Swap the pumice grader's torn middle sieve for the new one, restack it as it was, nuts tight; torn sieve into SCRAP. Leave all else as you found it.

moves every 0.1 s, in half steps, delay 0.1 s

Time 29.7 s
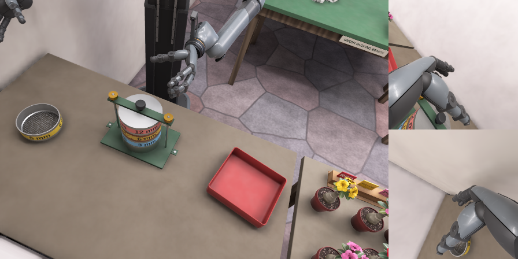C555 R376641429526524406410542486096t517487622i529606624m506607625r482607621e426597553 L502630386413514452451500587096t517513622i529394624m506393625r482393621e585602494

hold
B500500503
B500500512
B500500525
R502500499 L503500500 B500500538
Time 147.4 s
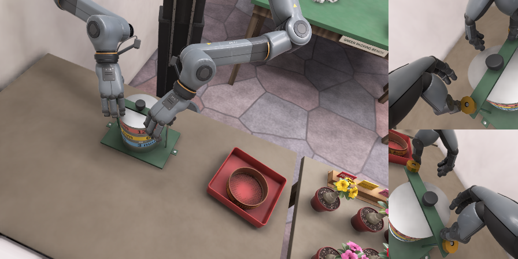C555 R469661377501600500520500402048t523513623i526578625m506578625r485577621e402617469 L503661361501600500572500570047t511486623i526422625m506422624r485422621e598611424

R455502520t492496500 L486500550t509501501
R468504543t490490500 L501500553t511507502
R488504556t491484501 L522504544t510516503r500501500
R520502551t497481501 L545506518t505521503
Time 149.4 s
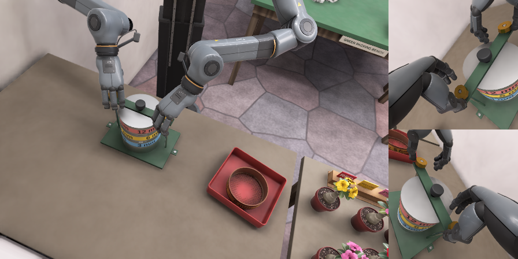C555 R469662385500600500521500402049t515512623i526578625m506578625r485578621e399615475 L509662365500600500572500569051t521490624i526422625m506422624r485422621e604611427

R495500465 L464498483t497496500e468494479
R476500470t500505500 L457498501t498492500
R464500480t498505500 L461498518t501491500
R452502497t495503499 L467500536t506491500
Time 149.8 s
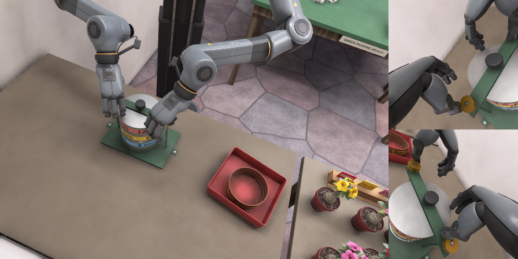C555 R469662377500600500521500402045t522517624i526578625m506578625r485578621e402617468 L504662361500600500572500569051t510490623i526422625m506422624r485422621e598610424

R453502522t494499500 L477500549t510492500
R467502542t494495500 L495502555t512495501
R488502553t496489501 L511502550t518501502
R515500552t499486501 L532502534t517513503
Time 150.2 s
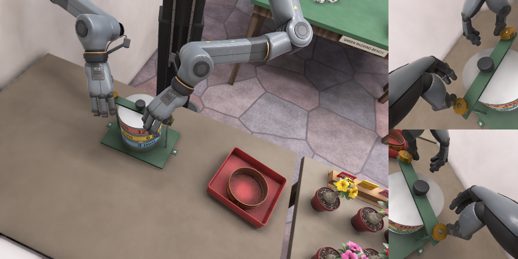C555 R461662379500600501521501402036t514525623i526578625m506578625r485578621e398613473 L502661365500600500573500568027t510466620i526422625m506422624r485422621e599611425

R529498543t502488501 L548508518t511522504
R527498527t503492500 L549508510t502524503
R514502512t503500500 L535508505t500519502
R502504503t502503500 L511504501500498500500t494505500
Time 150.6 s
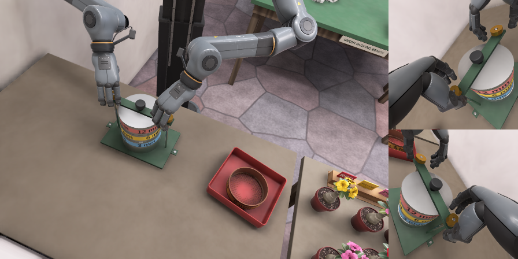C555 R465662389500600500521500402050t515511624i526578625m506578625r485578621e398613479 L509662371500600500572500569047t525486624i526422625m506422624r485422621e605612429

L494500502t492497500
R491500505
L495500504t496496500
hold
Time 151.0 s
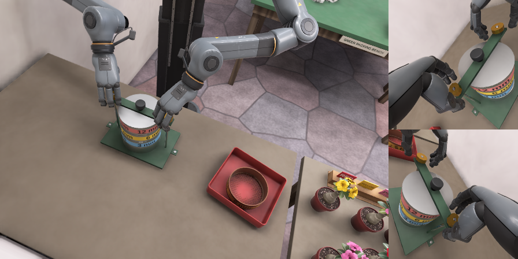C555 R464662389500600500521500402047t517515624i526578625m506578625r485578621e398613479 L509662371500600500572500570047t518486624i526422625m506422624r485422621e607612430

hold
L502500499
hold
R496502501 L497498500500502500500
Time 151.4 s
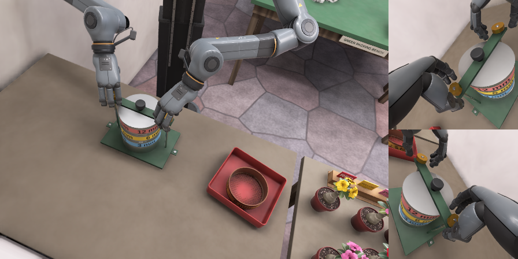C555 R465662388500600500521500402047t517515624i526578625m506578625r485578621e398613479 L509662370500600500572500570046t517485624i526422625m506422624r485422621e606612430

hold
hold
hold
R516500485 L497500474
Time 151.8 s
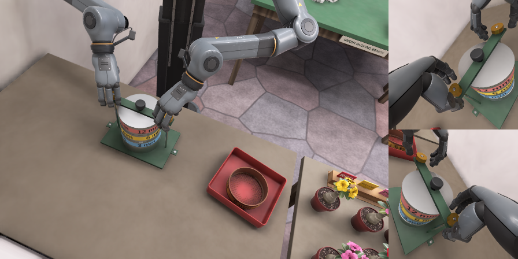C555 R464662388500600500521500402047t517515624i526578625m506578625r485578621e398613479 L509662370500600500572500569046t517485624i526422625m506422624r485422621e606612429

R531500468 L493500452
R527500460 L484500451
R515500460 L474502464t500497500
R496500463t500504500 L465502485
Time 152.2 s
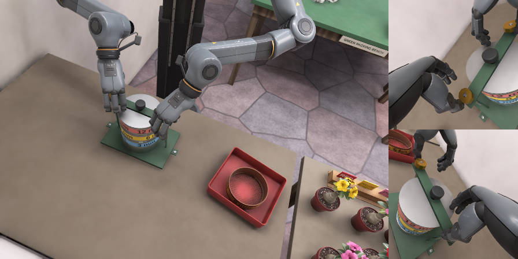C555 R470662382500600500521500402049t518512624i526578625m506578625r485578621e401617473 L507662362500600500572500569049t516488624i526422625m506422624r485422621e602611426

R478500469e496490485 L461500505t502496500
R462500484t497505500e486480501 L466500525t503496500
R458502495t494502500e484480512 L475502543t506498500e501508504
R489502496t494498500e499498498 L496504549t507504500
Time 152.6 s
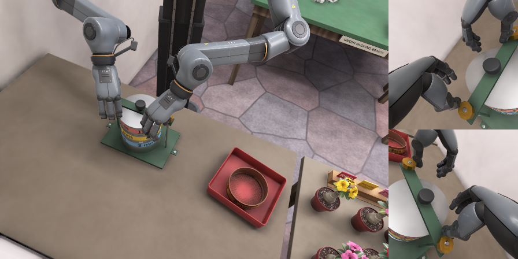C555 R466662376500600500521500402041t520521624i526578625m506578625r485578621e401616469 L500662362500600500572500569038t513477623i526422625m506422624r485422621e596611424

R526502494t495495500e517516479 L521504542t505509501
R547500511t498495500e517522486 L540504522t502510501
R546500535t500495500e509516511 L548504500t499509500
R522502554t502493500e495502535 L541502478t497507500
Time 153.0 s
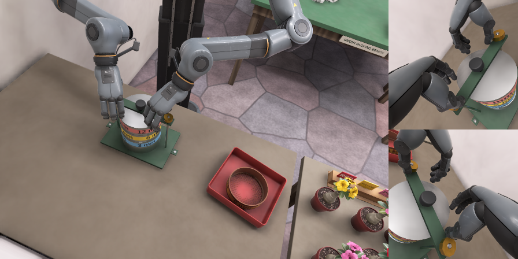C555 R471662377500600500521500402042t513519623i526578625m506578625r485578621e403618467 L503662369500600500572500569044t523483624i526422625m506422624r485422621e601612426

R492500557500498500500t502495500e479482550 L525502464t495504500
R462486543500484500500t502499500e460448547 L500502462t495500500
R449474525500466500500t502501500e446412535 L485500468t496498500
R467480511502438499500t501502500 L504500492t496496500
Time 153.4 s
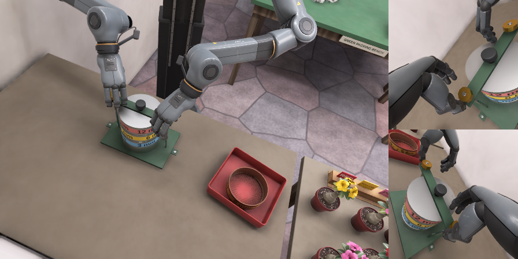C555 R467660388500600500529500404048t516514623i526578625m506578625r485578621e398613475 L507662362500600500572500569052t518491623i526422625m506422624r485422621e603610426

R492492503503412500500 L530498515500498500500t498494500
R502496499502408499500 L525490531500488500500t500495500
R500496497502414499500 L502478544500478500500t501497500
R498496497500416500500 L490478539500462500500t502499500
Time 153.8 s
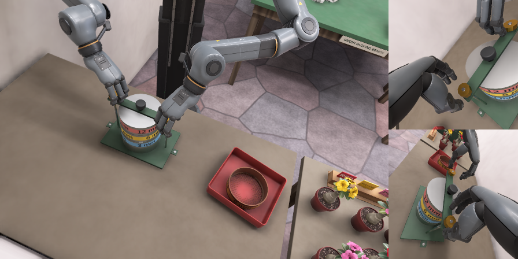C555 R465659389499600500580501439046t517515623i526578625m506578625r485578621e390590471 L510661366500600500568500574046t515485623i526422625m506422624r485422621e605611428

R496496498500410497500 L491488520502442499500
R499498498502404496500 L494498505502426499500
R503498498502398499500 L497502500500420500500
R504502499502402499500 L502502499500416500500e432532498
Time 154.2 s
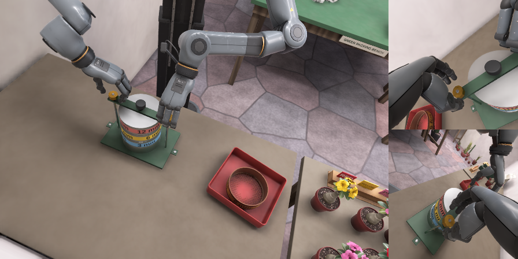C555 R464659389500600499600500504046t517515623i526578625m506578625r485578621e392591460 L509658371500600500527500596046t517485623i526422625m506422624r485422621e600618431

R504514502502428499500 L503500498502414499500
R501522504503458500500 L500500500502414499500
R497514505501480502500 L497502502500414497500
L497506502500422497500e416512500
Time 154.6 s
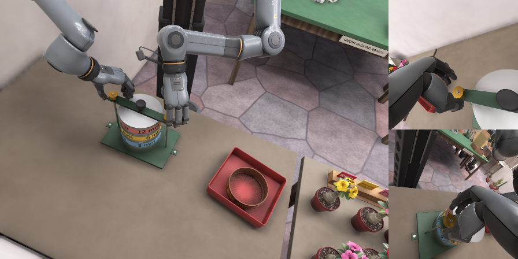C555 R464662389500600500587499549046t517515623i526578625m506578625r485578621e399598449 L509658370499600500463499593046t517485623i526422625m506422624r485422621e584625431

R500500500 L500516500500440497500
L505524496502460499500
L505516496500482500500
hold
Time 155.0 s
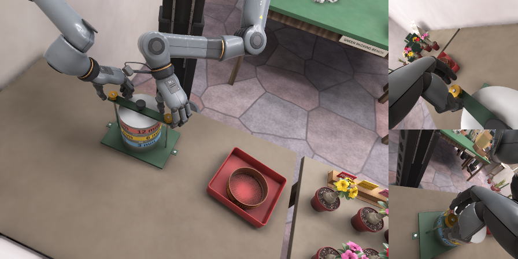C555 R464662389500600500587500550046t517515623i526578625m506578625r485578621e399598448 L509661370500600500430500571046t517485623i526422625m506422624r485422621e570627431

L501500502500500500500
hold
L498500501
hold
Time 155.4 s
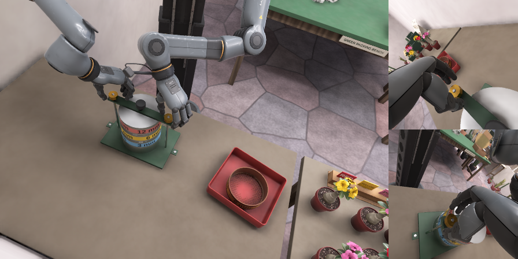C555 R464662389500600500587500550046t517515623i526578625m506578625r485578621e399598448 L509661370500600500429500571046t517485623i526422625m506422624r485422621e570627431

R503500500
hold
R501498502
hold
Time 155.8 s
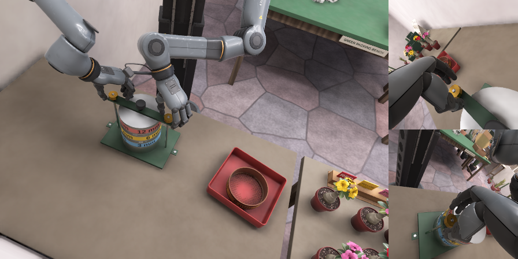C555 R464662389500600500587500550046t517515623i526578625m506578625r485578621e399599448 L509662370500600500429500571046t517485623i526422625m506422624r485422621e569627431

hold
L497500502t500499500i500501500m500501500r500502499
L495502504t500493500i499507500m500506500r501507499
Lt500488500i499512500m500512500r501512500
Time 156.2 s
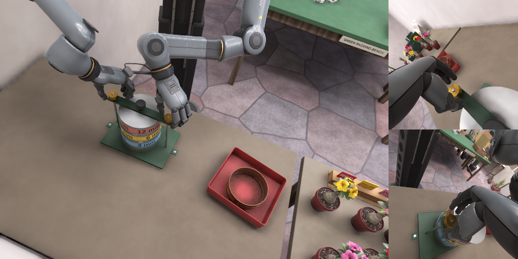C555 R464662389500600500587500550046t517515623i526578625m506578625r485578621e399598448 L509662370500600500429500571045t517485623i526423625m506422624r485423621e569627432

R500500500 L498500501t500488500i499512500m500512500r501512500
Lt500490500i499512500m500512500r501512500
Li499506500m500505500r500505500
Lt500500499i500501500m500501500r500505500
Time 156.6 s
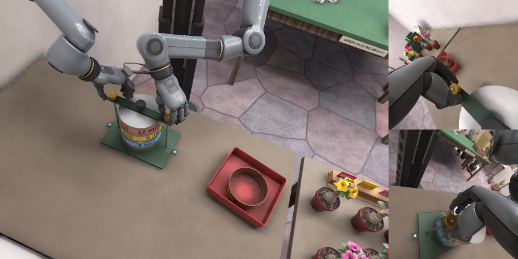C555 R464662389500600500587500550046t517515623i526578625m506578625r485578621e399598448 L509662370500600500429500571022t517474624i525436625m506435625r486438621e569628432

Lt501484496i499508497m500504498r500502500
Lt503469488i499517493m500509496
L500500500500502500500t505460481i498522490m500512494
L501500502500516500500t505462482
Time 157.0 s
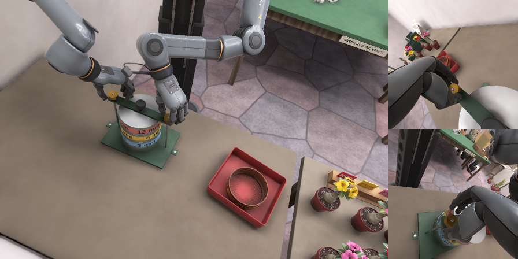C555 R464662389500600500587500550046t517515623i526578625m506578625r485578621e399598448 L508662370500600500430500571019t516472623i525437625m506435625r486440621e569628432

L503498500500530500500t505467486i498520492m500513495r500502500
L504498499500536500500t505469488i498520493
L504498499500538500500t505466485i498522492m500515495r500502500e543492494
L503498500500538500500t506462482i498523490m500515494
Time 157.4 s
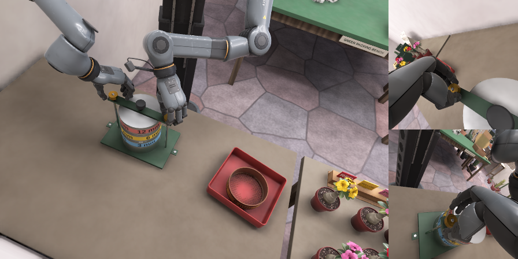C555 R464662389500600500587500550046t517515623i526578625m506578625r485578621e399598448 L508662370500600500447500585019t517471623i525437625m506434625r486442621e574627431

L503500500500536500500t505464483i498522490
L504500499500536500500t505466485i498521491m500514494
L504498499500538500500t504467486i498520492m500513495
L504498499500538500500e543486496
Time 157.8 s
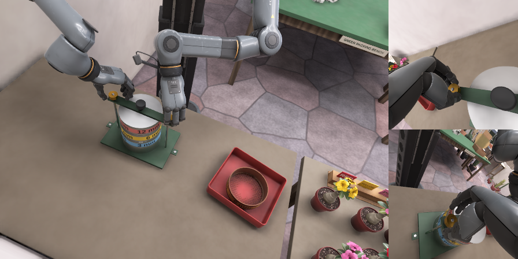C555 R464662389500600500587500550046t517515623i526578625m506578625r485578621e399599448 L508662371500600500472500596018t517471623i525437625m506435625r486443621e583626431

L504498499498538501500
L503498498498538501500t504468487i498519493
L503498498500538500500
L505498496500538500500t504469487
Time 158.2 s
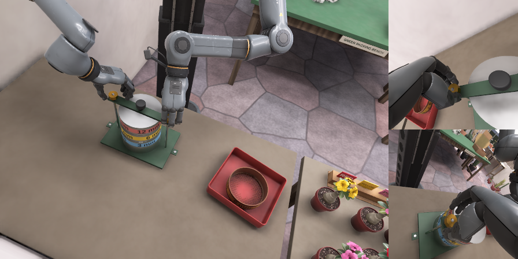C555 R464662389500600500587500550046t517515623i526578625m506578625r485578621e399599448 L508662371500600500500500600018t517471623i525437625m506435625r486443621e591623431

L505498496500536500500t504469488m500512495
L505498496500536500500e533478497
L505498496498538501500
L503498495498538501500t503470488i499518493
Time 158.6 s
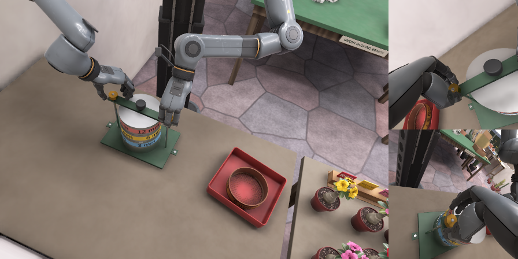C555 R464662389500600500587500550046t517515623i526578625m506578625r485578621e399599448 L508662371500600500528500596019t517472623i525437625m506435625r486443621e598620431

L503498495500538500500
L503498495500538500500
L502498496498538501500
L502498496498538501500
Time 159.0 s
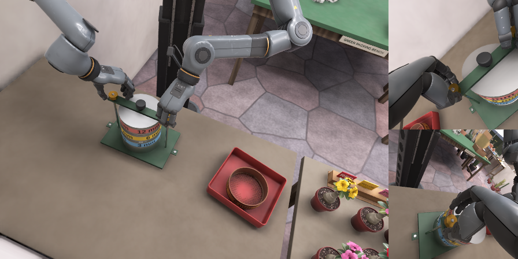C555 R464662389500600500587500550046t517515623i526578625m506578625r485578621e399599448 L508662371500600500554500584019t518472623i525437625m506435625r486443621e603615430

L503498495500538500500
L502498496500538500500
L501496494498538501500t501469487i498519492e512464483
L501496494498538501500
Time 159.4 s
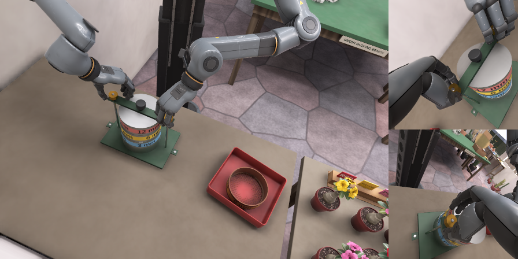C555 R464662389500600500587500550046t517515623i526578625m506578625r485578621e399599448 L509662371500600500575500566019t519472623i525437625m506436625r487443621e607610428

L501496494498534501500
L501496494500522500500
Lt500468486i498520492
hold
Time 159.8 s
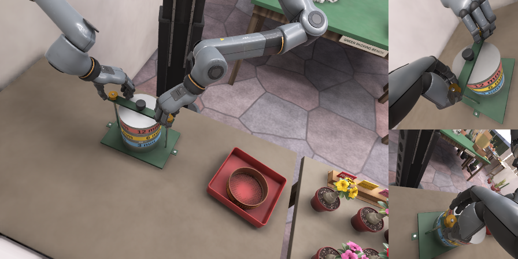C555 R464662389500600500587500550046t517515623i526578625m506578625r485578621e399599448 L509662371500600501587500550019t519472623i525437625m506436625r486443621e608604425

hold
L501496494498518501500
L501496494497534500500
L501496494497540500500
